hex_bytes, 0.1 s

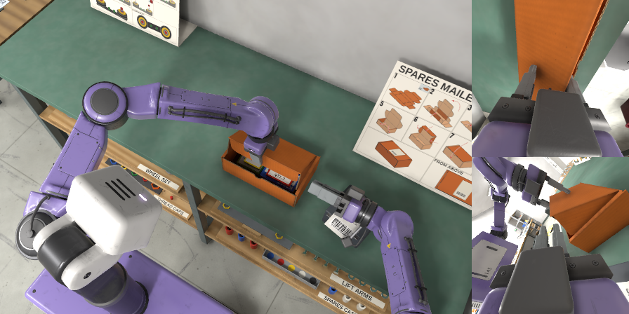R 175 984 465, -85 0 53, 37 71 60, 13. L 46 1005 589, 8 99 14, -51 16 -84, 54. Base. Camera 1131, -3 87 49, 100 3 0

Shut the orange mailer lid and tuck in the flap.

800800800800800800DD38058368348648057FD4F7800800800
